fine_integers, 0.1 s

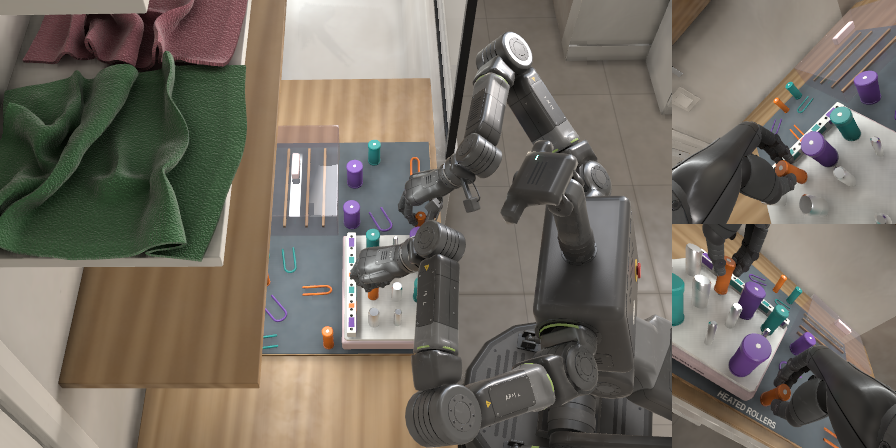R 439 -75 915, 0 0 -100, 97 23 0, 16, tips 14 30 125, 24 59 126, 7 61 126, -10 41 66, -21 39 60. L 498 127 960, 7 4 -100, -100 -5 -7, 12, tips 15 -32 124, 23 -58 125, 6 -60 125, -10 -43 56, -22 -42 51. Base. Camera 345 879 2328, 16 -53 -83, -97 -24 -3
43930,-7534,91544,-19449,-24655,12,1563,1449,2973,12517,2424,5941,12578,666,6131,12582,-962,4054,6618,-2138,3863,5983,49802,12725,95984,-22289,21069,-343,1220,1495,-3179,12403,2323,-5792,12474,581,-6006,12535,-984,-4323,5574,-2181,-4163,5055,0,0,0

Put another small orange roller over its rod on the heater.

43938,-7584,91436,-19447,-24659,20,25,1649,4372,12017,2324,5541,12378,566,5431,12282,-962,4054,6318,-2038,3863,5683,49762,12786,95331,-22301,21069,-332,0,1495,-3079,12403,2322,-5687,12473,581,-5906,12535,-995,-4348,5560,-2148,-4164,5053,-10,-2,-1
